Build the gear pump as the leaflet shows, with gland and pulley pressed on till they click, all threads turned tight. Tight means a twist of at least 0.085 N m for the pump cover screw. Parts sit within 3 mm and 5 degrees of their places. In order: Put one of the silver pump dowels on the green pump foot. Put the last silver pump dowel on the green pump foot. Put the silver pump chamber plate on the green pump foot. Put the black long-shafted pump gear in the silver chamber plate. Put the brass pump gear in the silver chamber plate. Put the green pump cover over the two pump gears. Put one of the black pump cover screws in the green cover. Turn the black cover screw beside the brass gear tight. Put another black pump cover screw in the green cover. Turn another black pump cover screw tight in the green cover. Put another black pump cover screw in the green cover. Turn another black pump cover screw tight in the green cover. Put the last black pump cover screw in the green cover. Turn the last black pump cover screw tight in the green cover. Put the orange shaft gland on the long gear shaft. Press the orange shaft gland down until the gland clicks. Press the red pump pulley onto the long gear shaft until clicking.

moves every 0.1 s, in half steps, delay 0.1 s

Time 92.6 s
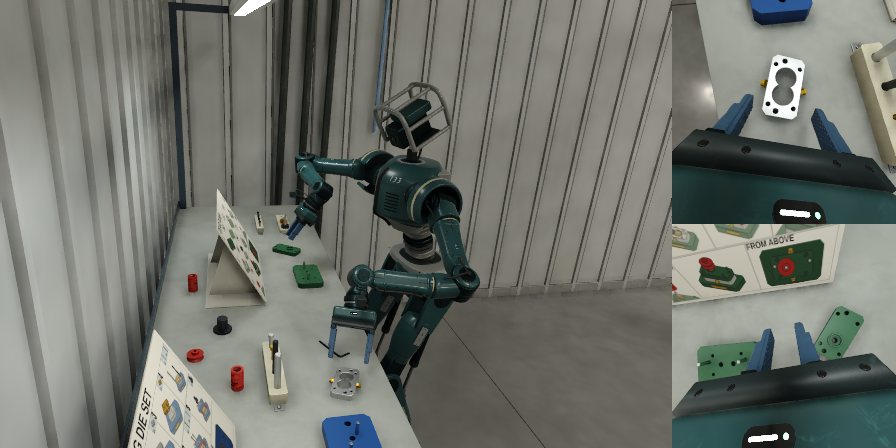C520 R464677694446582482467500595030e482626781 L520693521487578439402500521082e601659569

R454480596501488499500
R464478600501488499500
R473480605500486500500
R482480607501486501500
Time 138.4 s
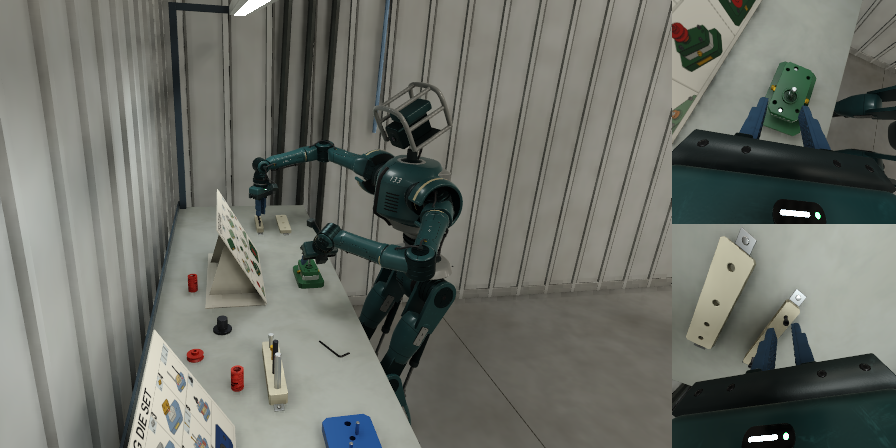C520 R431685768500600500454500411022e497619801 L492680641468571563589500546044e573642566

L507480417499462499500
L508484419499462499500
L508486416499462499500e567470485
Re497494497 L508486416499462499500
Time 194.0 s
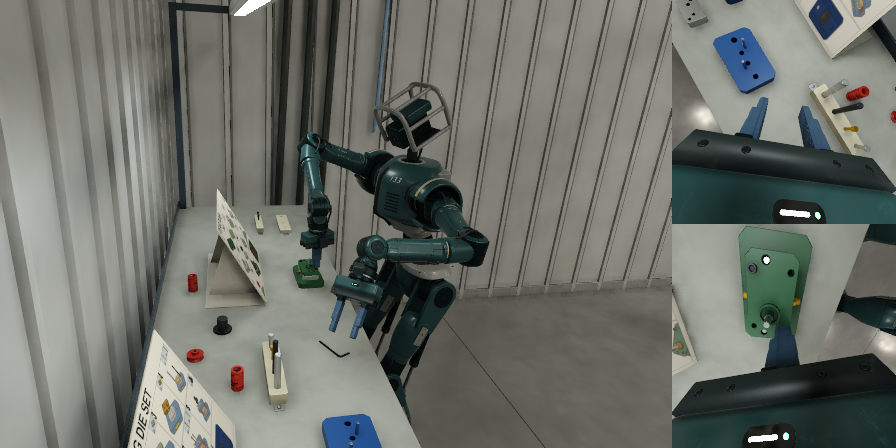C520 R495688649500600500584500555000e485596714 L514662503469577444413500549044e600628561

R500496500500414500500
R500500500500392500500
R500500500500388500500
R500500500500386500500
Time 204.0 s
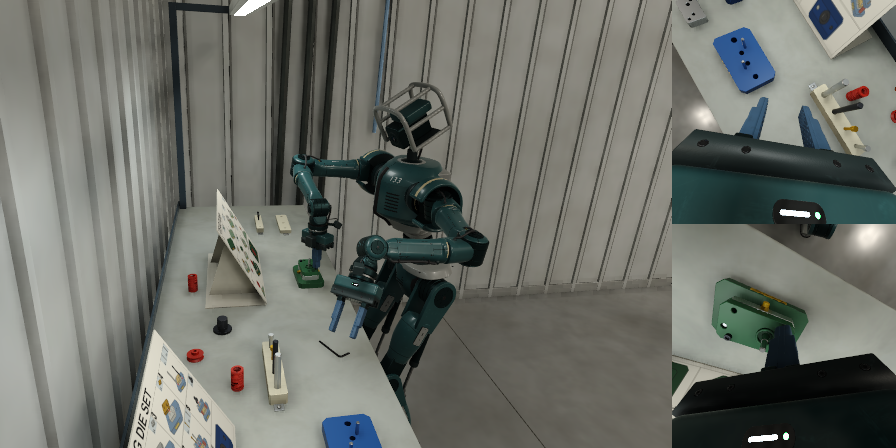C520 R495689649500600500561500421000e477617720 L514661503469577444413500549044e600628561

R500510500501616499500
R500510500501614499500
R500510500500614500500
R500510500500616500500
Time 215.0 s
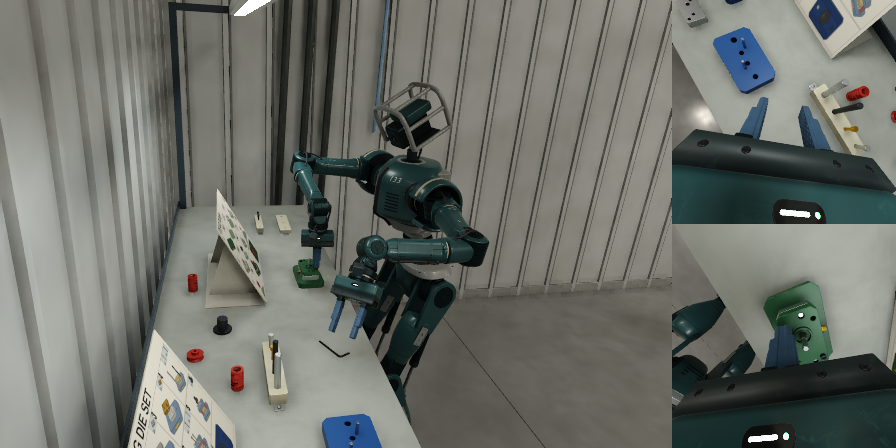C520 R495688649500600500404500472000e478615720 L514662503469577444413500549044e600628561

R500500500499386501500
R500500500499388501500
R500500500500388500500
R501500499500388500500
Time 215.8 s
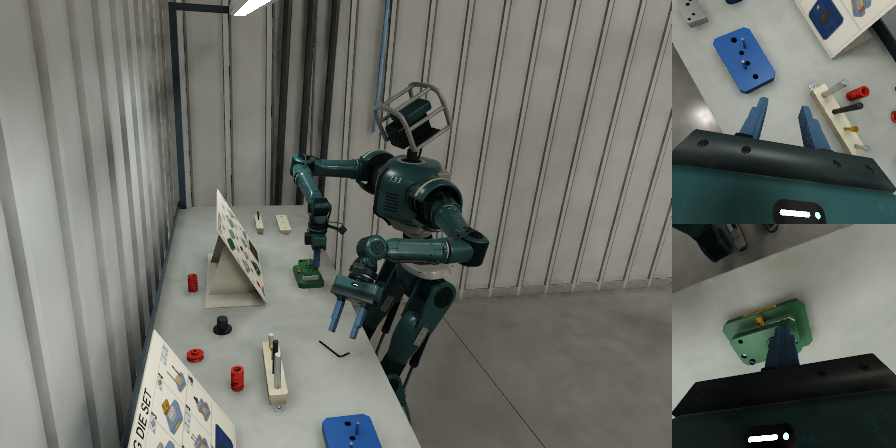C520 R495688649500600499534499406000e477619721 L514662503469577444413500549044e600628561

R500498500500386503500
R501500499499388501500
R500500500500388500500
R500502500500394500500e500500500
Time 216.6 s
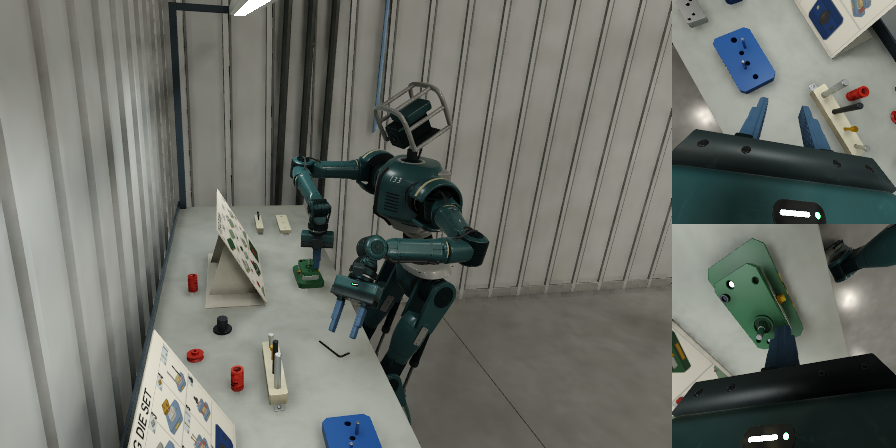C520 R495689649500600500600500495000e477620721 L514661503469577444413500549044e600628561

R500510500501610499500
R500510500501616499500
R500510500501616499500
R500510500501614499500e501492499
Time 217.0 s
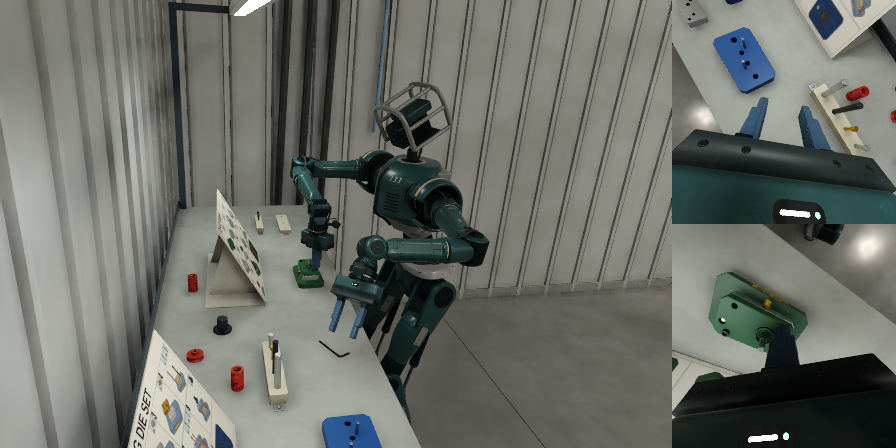C520 R495689649500600500569500427000e477620720 L514662503469577444413500549044e600628561

R500510500501616499500e501490499
R500510500500616500500e500500500
R500510500500616500500e500500500
R500510500500616497500
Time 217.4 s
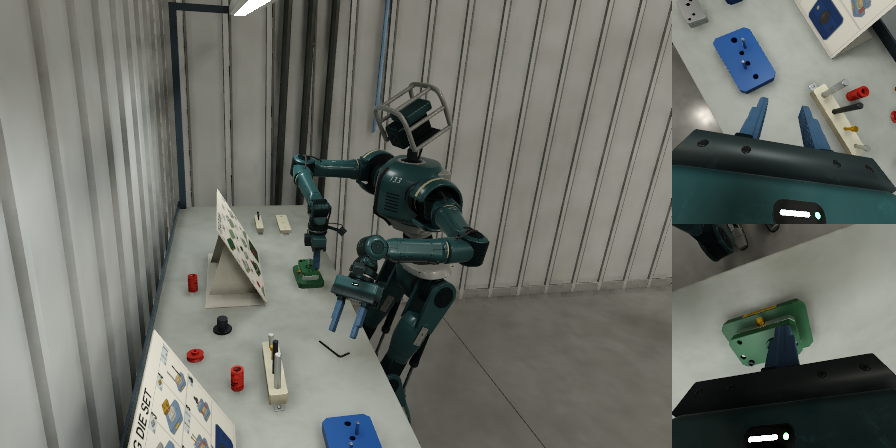C520 R495689649500600500505500400000e477618720 L514661503469577444413500549044e600628561

R500510500500616497500
R501510501501616499500
R501510501501616499500
R501510501501616499500
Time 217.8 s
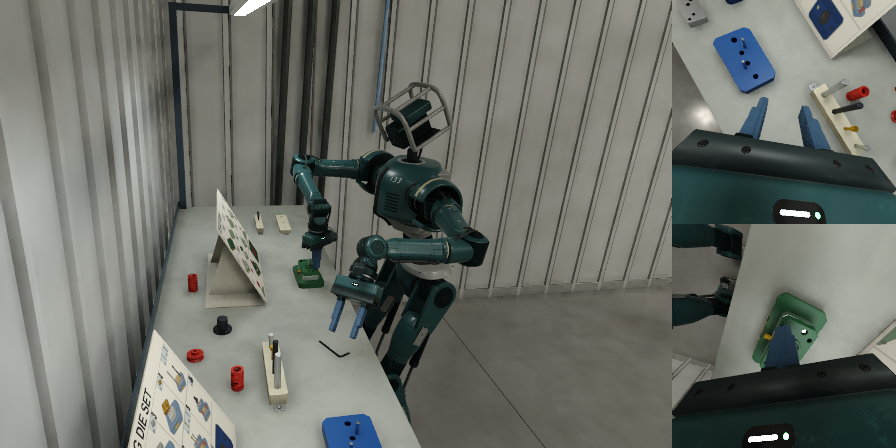C520 R495689649500600500423500436000e477617720 L514662503469577444413500549044e600628561

R501510501501614499500
R501510501501614499500e501492499
R501510501501616499500
R504510501501616499500
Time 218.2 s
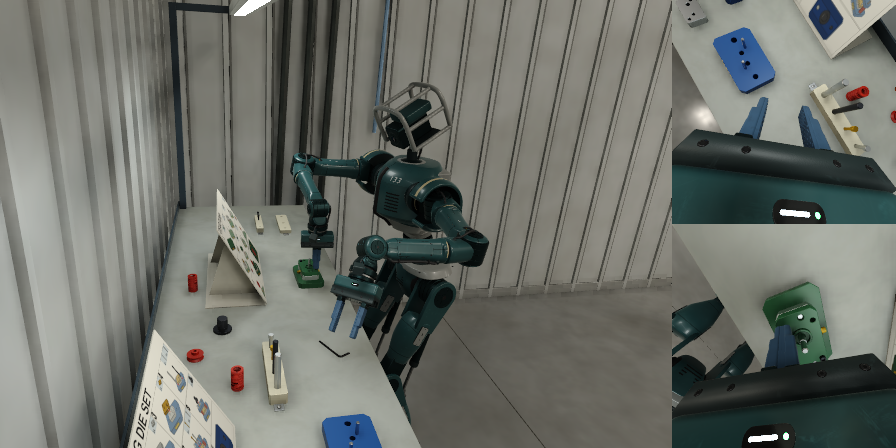C520 R495689649500600500401500511000e478616720 L514661503469577444413500549044e600628561

R504510501501616499500
R504510501500614497500
R503510500500616497500
R503510500501616499500
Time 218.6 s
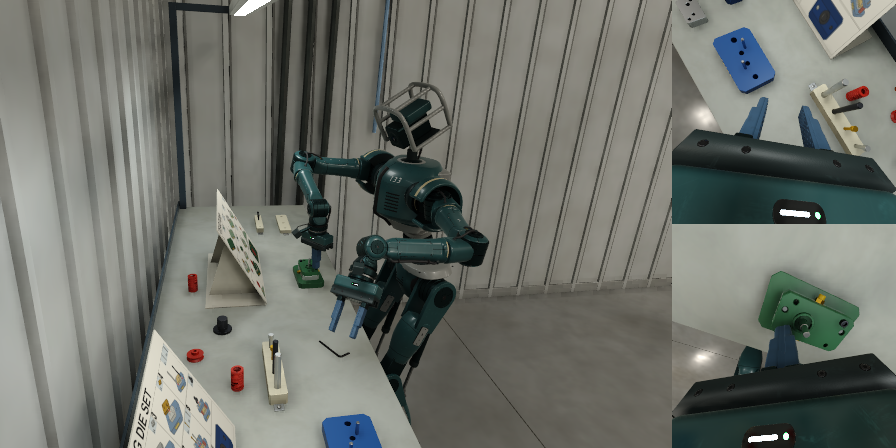C520 R495689649500600499440500580000e478615720 L514662503469577444413500549044e600628561

R504510501501616499500e504490493
R504510501501616499500e505486491
R504510501500616497500
R503510500500616497500
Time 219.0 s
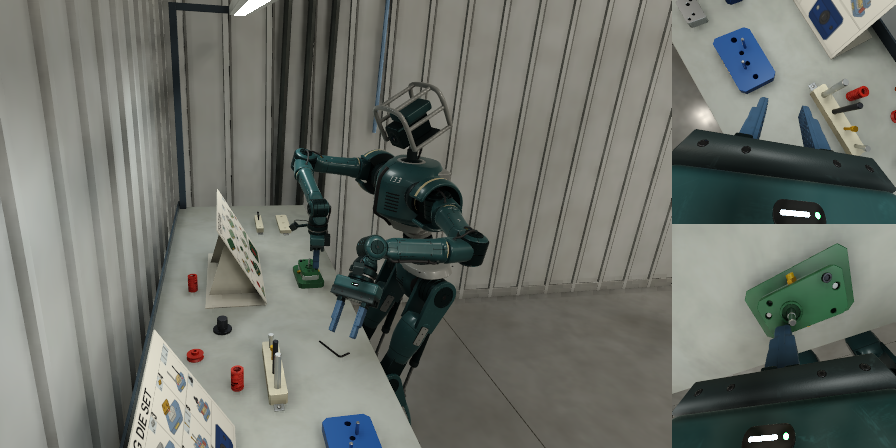C520 R495689649499600500518500598000e479611719 L514661503469577444413500549044e600628561

R504510498500614497500
R503510500501608499500
R503510500501570499500
R504510501501530499500
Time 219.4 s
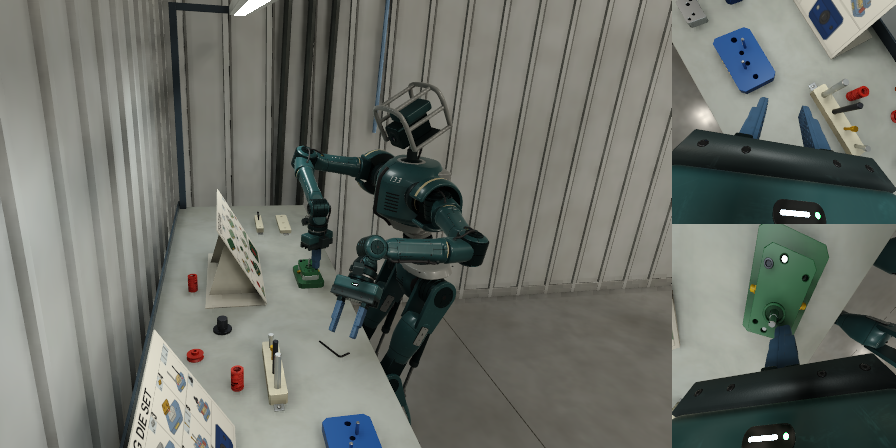C520 R495689649499600500577501564000e479610718 L514662503469577444413500549044e600628561

hold
hold
R503504500
R503498500500494497500
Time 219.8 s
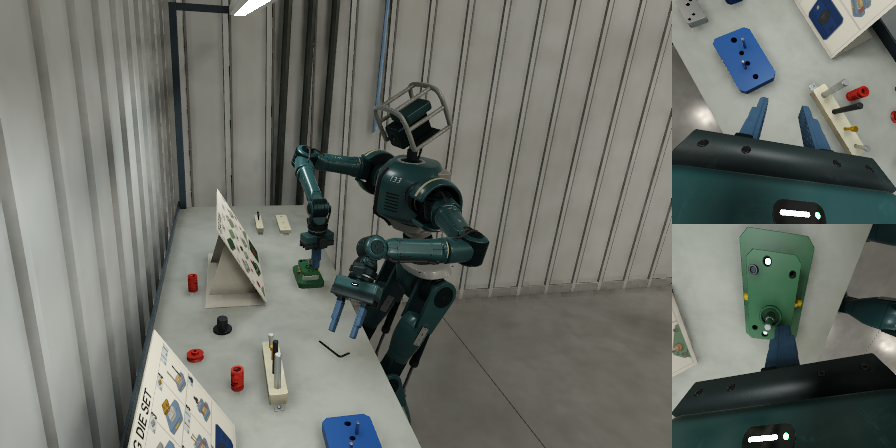C520 R495689649499600500584501554000e479609718 L514662503469577444413500549044e600628561

R504496498499466499500
R503496500500434500500
R500500500500418500500
R500500500500414500500
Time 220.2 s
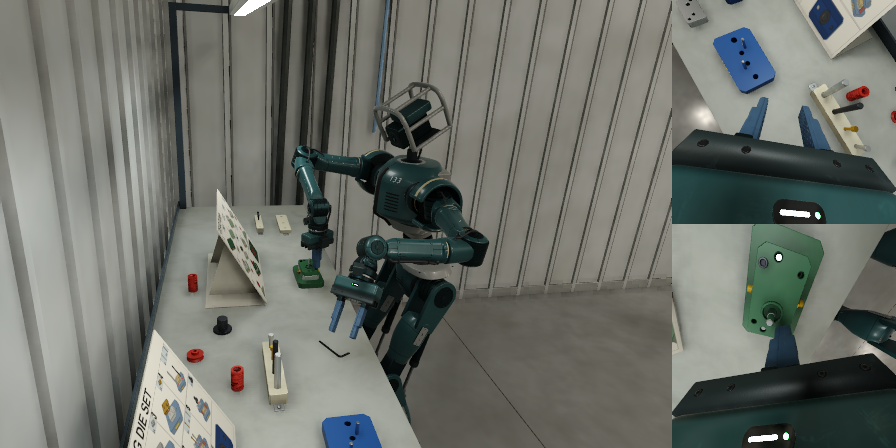C520 R495689649500600500569500572000e479610718 L514662503469577444413500549044e600628561

R500500500499414501500
R500500500499420501514
R500500500500448500500
R500500500
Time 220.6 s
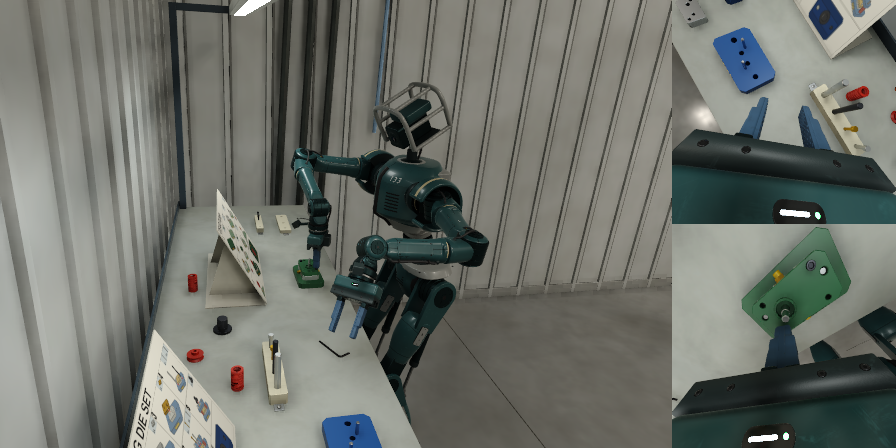C520 R495689649500600500510500599002e478613719 L514661503469577444413500549044e600628561

hold
R500502500
R500506500
R500510500500500500486
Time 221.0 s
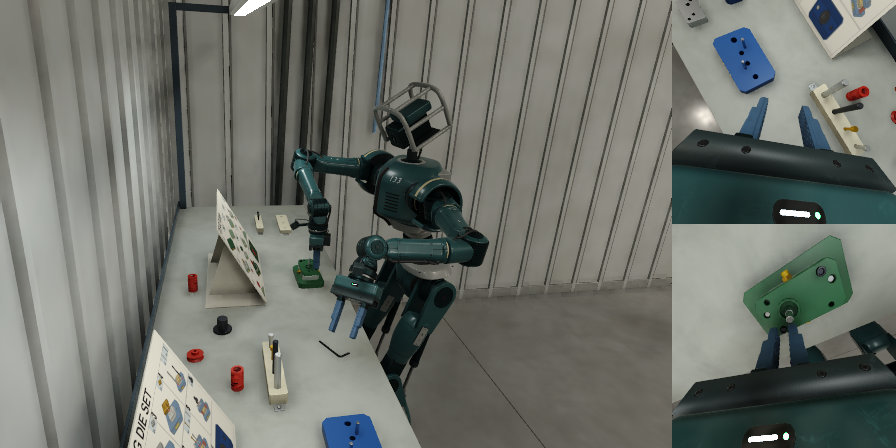C520 R495689649500600500506500600014e478613719 L514662503469577444413500549044e600628561

R500508500
hold
hold
R499502501500506500500
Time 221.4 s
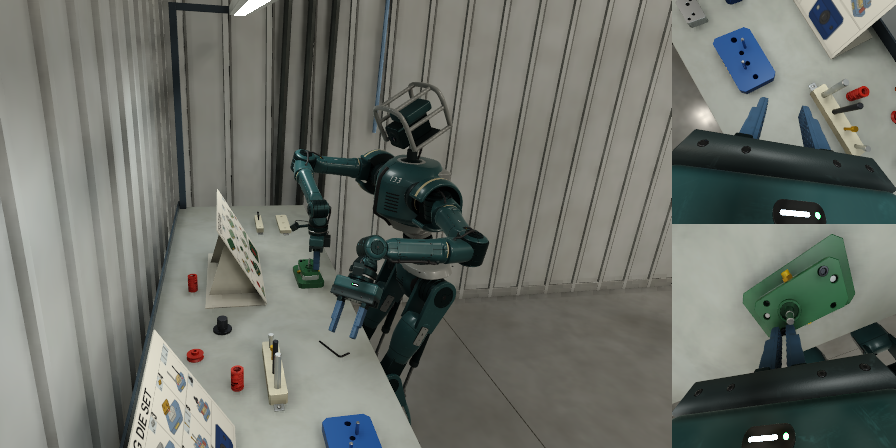C520 R495690649500600500506500600008e478613719 L514662503469577444413500549044e600628561

R499502501500530500500
R499502501500556500500
R499502501500572500500e503490497
R499502501500570500500
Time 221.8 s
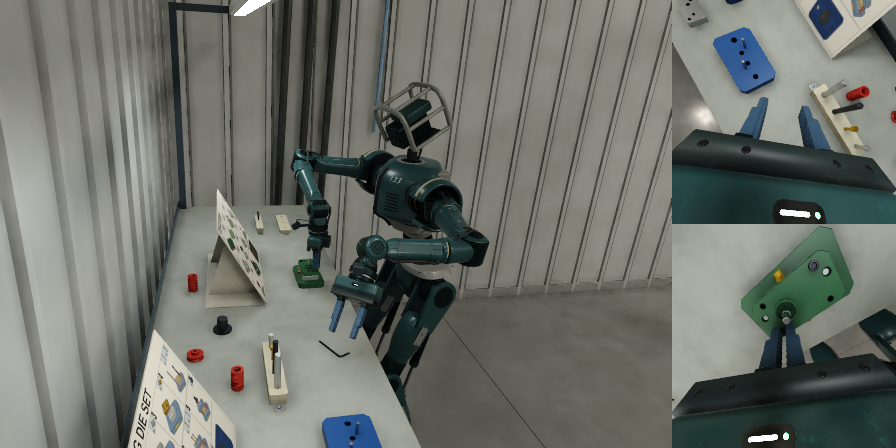C520 R495690649500600500533500595008e478612719 L514662503469577444413500549044e600628561

R500502500501546499500
hold
R501502501500504500500
hold
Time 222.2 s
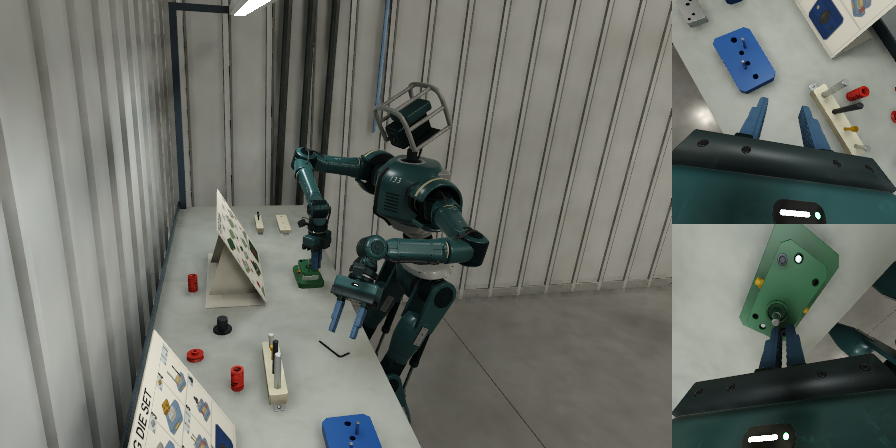C520 R495690649500600500556500583008e479612719 L514662503469577444413500549044e600628561

hold
R501502501500548500500
R501502501501586499500
R501502501501568499500
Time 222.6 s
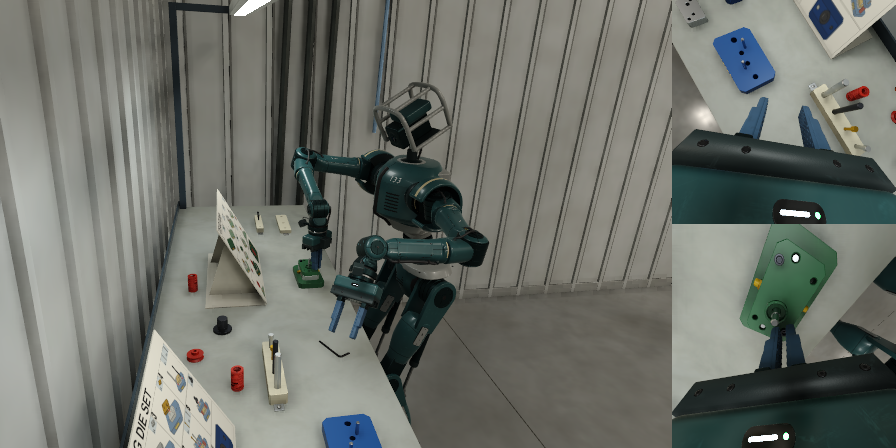C520 R495690649500600499566501575008e479611719 L514662503469577444413500549044e600628561

hold
R500502500
hold
R500502500500500500500
hold
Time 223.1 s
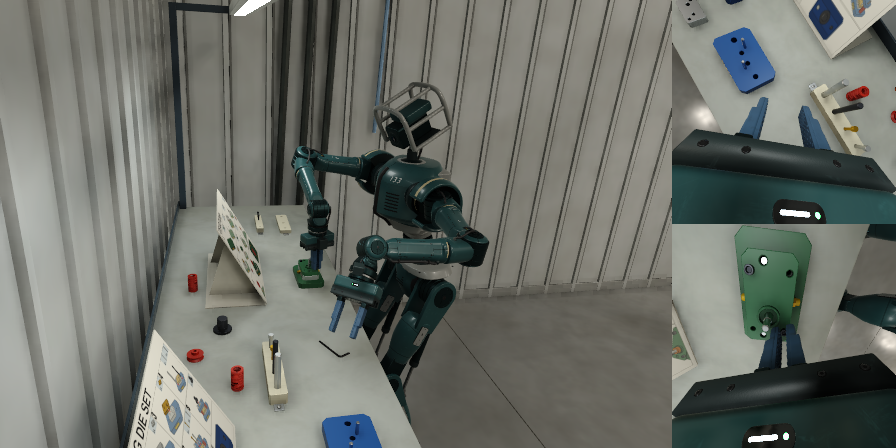C520 R495690649500600500586500552009e479610718 L514662503469577444413500549044e600628561

hold
R500502500500500500510
R500502500500500500505
hold
hold
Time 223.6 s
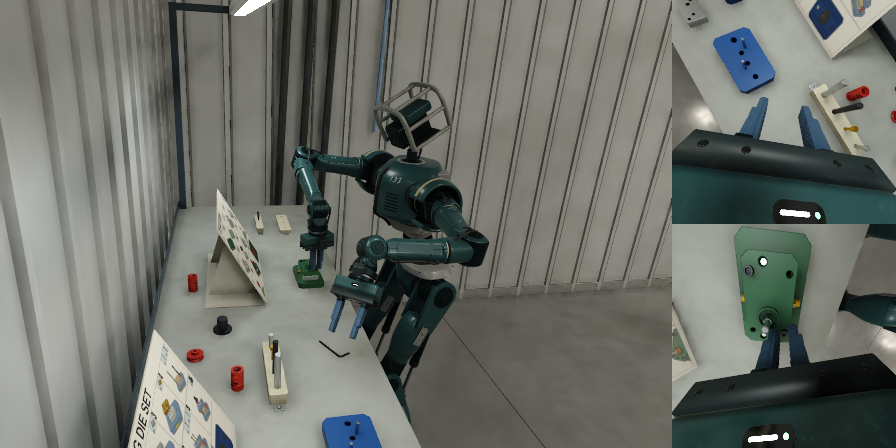C520 R495690649500600500586500552014e479611718 L514662503469577444413500549044e600628561

hold
R501494499
R500488500
R500478500
R497466503500496500500
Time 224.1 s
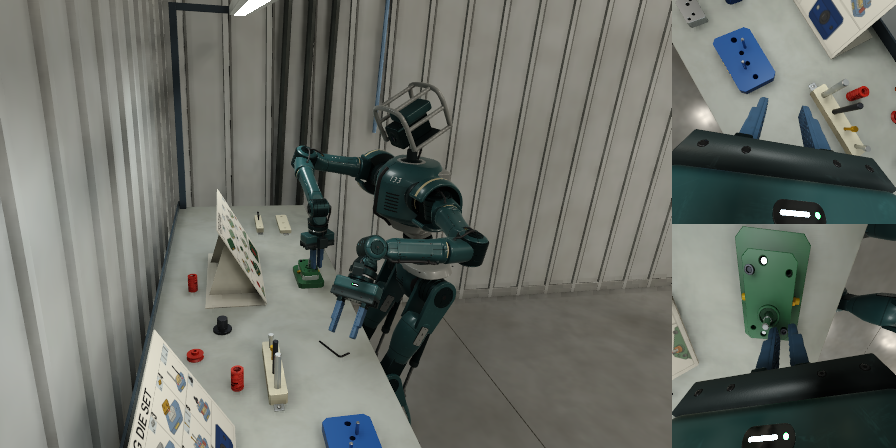C520 R495688649500600499586500552014e479609719 L514662503469577444413500549044e600628561

R491448519500484500500
R481434539500472500500
R469438564500464500500
R460454580500460500500
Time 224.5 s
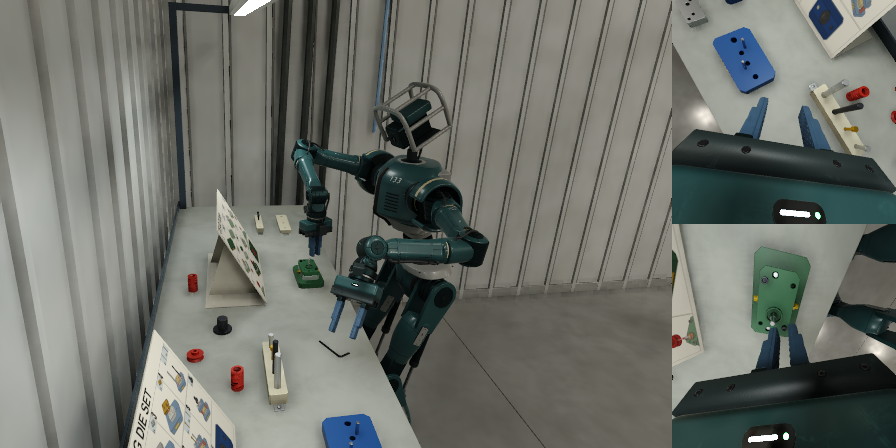C520 R492676656500600499575500566014e478603729 L514662503469577444413500549044e600628561

R457470590500460500500
R454480593500460500509e497492599
R454488593500460500500
R453492595501460499500
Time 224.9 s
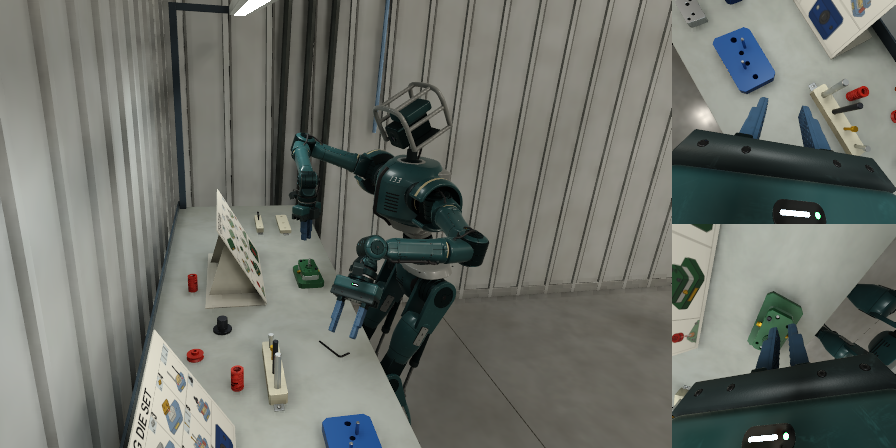C520 R482671676500600499553501585022e476602750 L514662503469577444413500549044e600628561

R453496597503460500500
R453500597501458501500
R451502596501458501500
R451502596500460500500
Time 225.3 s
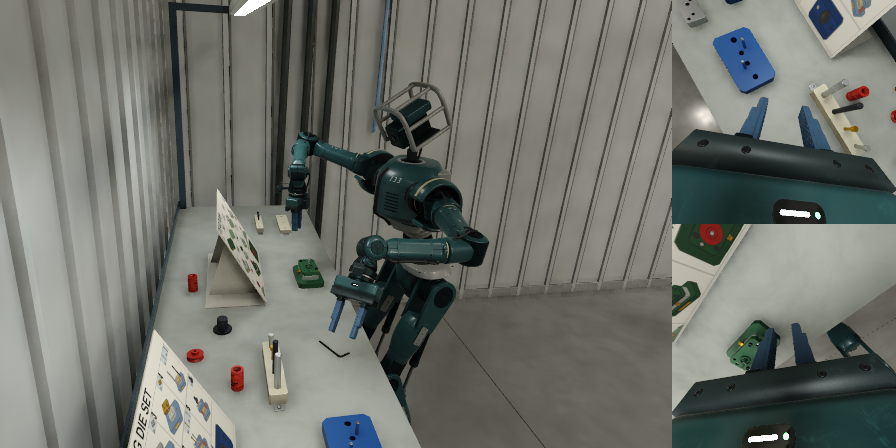C520 R472670696501600499526500597023e480606771 L514662503469577444413500549044e600628561

R451504596500460500500
R451504596501460501500
R451506596501460501500e537514566
R450506598501460501500
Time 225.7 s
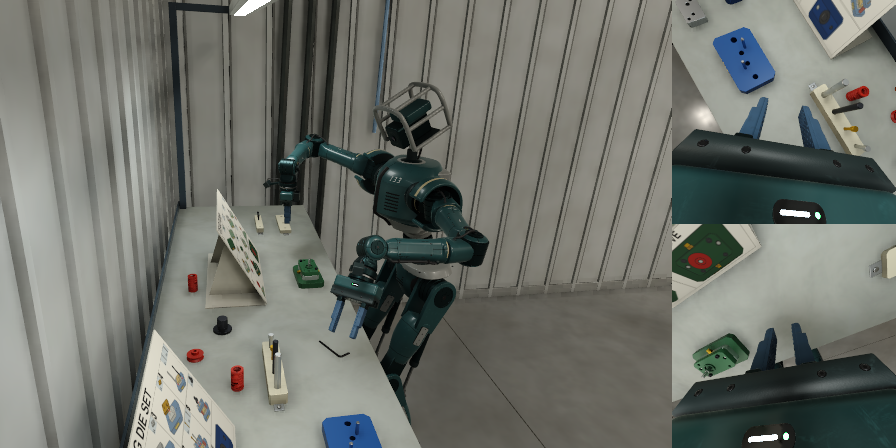C520 R462671716501600500497500600023e487611787 L514662503469577444413500549044e600628561

R449506599501460501500
R449506599501460501500
R450506598500458500500
R450508600501458501500
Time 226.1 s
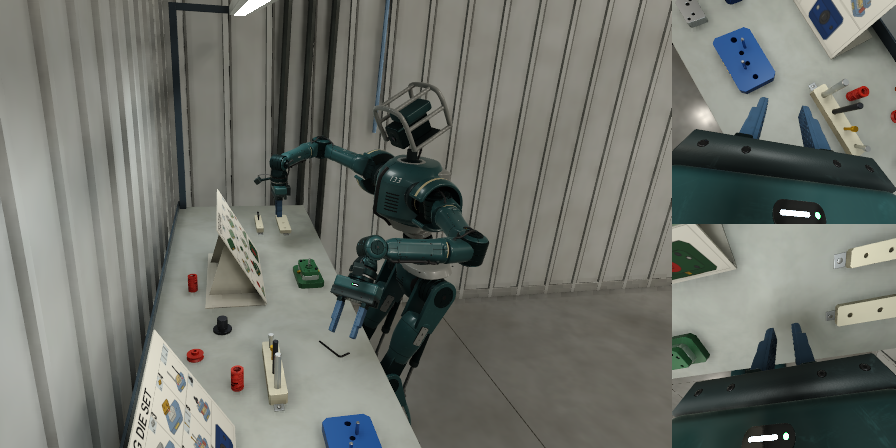C520 R451673737501600500469501595023e495615798 L514662503469577444413500549044e600628561

R450508600501458501500
R449508599501460501500
R449510599501460501500
R450512600501460501500e513504512
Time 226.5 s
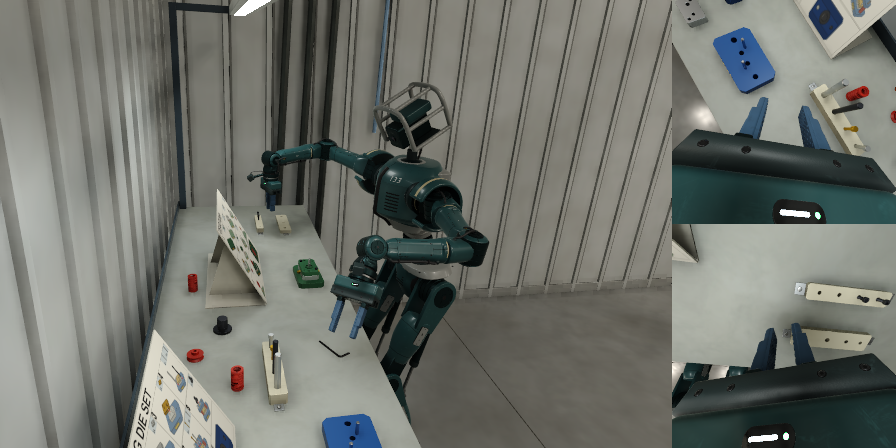C520 R441674758501600500442500582023e500618803 L514662503469577444413500549044e600628561

R450514600501458501500e507502507
R449518599501458501500e501502501
R451526593500462500500
R458530580499466501500
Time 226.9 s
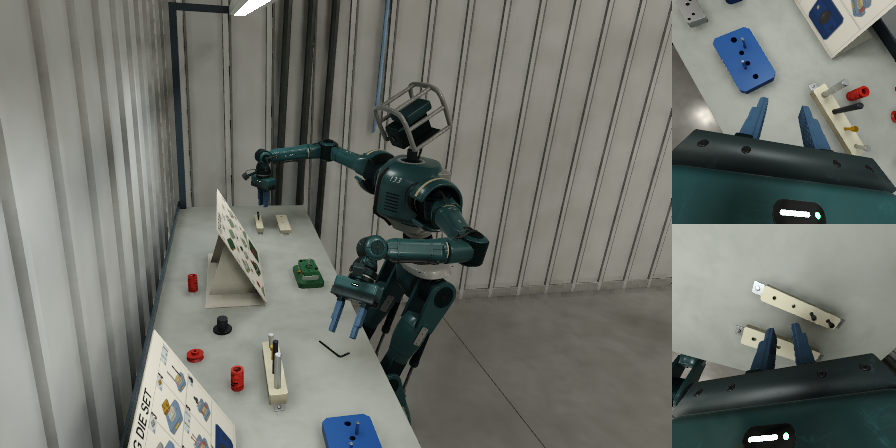C520 R430678779501600500422501562023e501619804 L514662503469577444413500549044e600628561

R472530552500474503500
R485526529501476501500
R493516510501446501500
R497506500501408501500
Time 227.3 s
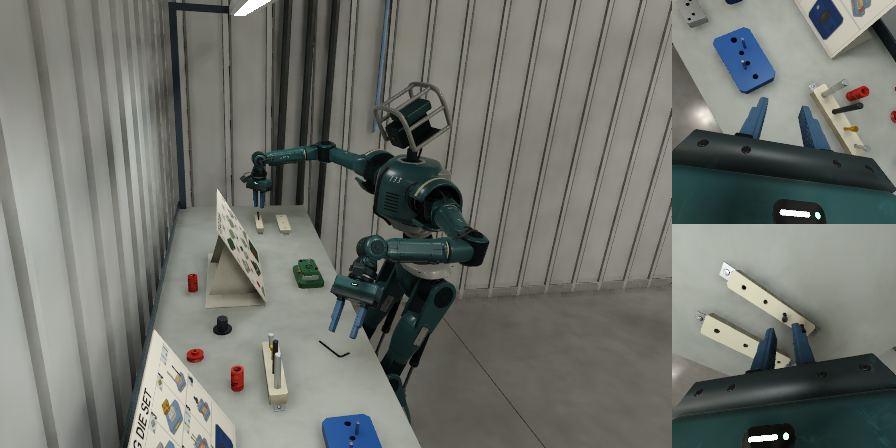C520 R426684787500600500408500540023e499620803 L514662503469577444413500549044e600628561

R499500499501388501500
R500500500500384500500
R500500500501384499500e501496499
R501500499501384499500
